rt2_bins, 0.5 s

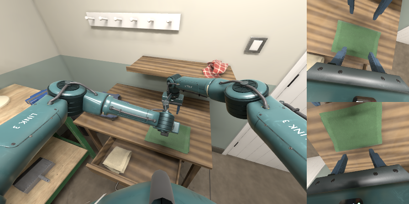R 614 -78 940, 5 -2 -100, 24 97 -1, 66. L 483 -50 942, 53 -14 -84, -25 -97 1, 66. Base. Head 3 40. Camera 114 4 1425, 76 4 -64, 5 -100 0

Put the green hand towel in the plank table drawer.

0 128 128 89 128 128 128 103 128 128 89 128 128 128 102 128 128 128 128 128
